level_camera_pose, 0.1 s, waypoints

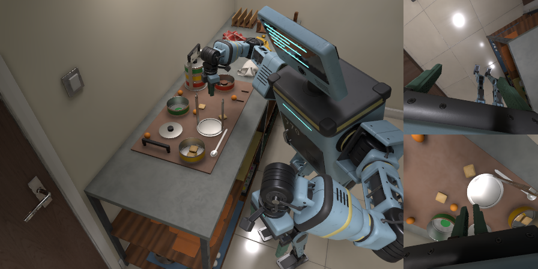R 14 879 1226, 0 100 0, 37 0 -93, 11. L 142 719 376, 0 100 0, -40 0 92, 110. Base. Camera 1077, -3 69 72, 100 4 0
R503720557500600500537500407011 L536680344500600500460500592110 B500500500

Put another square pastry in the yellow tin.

R503720556500600500537500407011 L535680344500600500460500592110
